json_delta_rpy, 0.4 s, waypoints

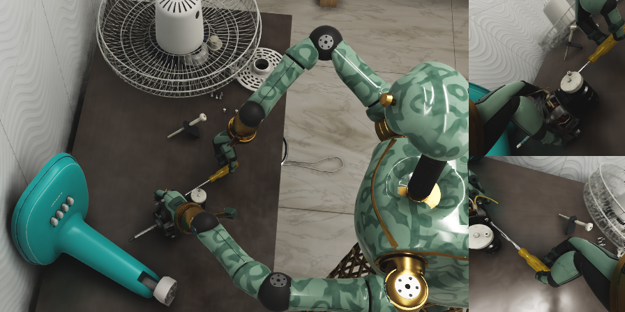R 426 -170 43, -16 43 -89, 66 -62 -42, 11, tips 11 26 104, 16 49 106, 4 50 105. L 532 -37 48, 14 -10 -99, -68 71 -17, 71, tips 4 1 104, 18 -85 106, 3 -81 105. Camera 373 714 1615, 2 -50 -86, -100 -9 3

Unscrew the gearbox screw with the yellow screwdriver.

{"right": {"position": {"x": -1.7, "y": 2.2, "z": 4.4}, "rotation": {"roll": -20.5, "pitch": -19.4, "yaw": 2.3}, "grip": 0.01, "thumb": {"thumb_x": 3.9, "thumb_y": 17.0, "thumb_z": -5.9}, "index": {"index_x": 1.0, "index_y": -14.5, "index_z": -5.9}, "middle": {"middle_x": 0.3, "middle_y": -3.5, "middle_z": -1.3}}, "left": {"position": {"x": -1.2, "y": -0.9, "z": -4.3}, "rotation": {"roll": -0.6, "pitch": 0.0, "yaw": -0.6}, "grip": 0.69, "thumb": {"thumb_x": 10.9, "thumb_y": -47.8, "thumb_z": -10.0}, "index": {"index_x": -1.3, "index_y": 31.0, "index_z": 1.9}, "middle": {"middle_x": 0.1, "middle_y": 17.2, "middle_z": -1.5}}}
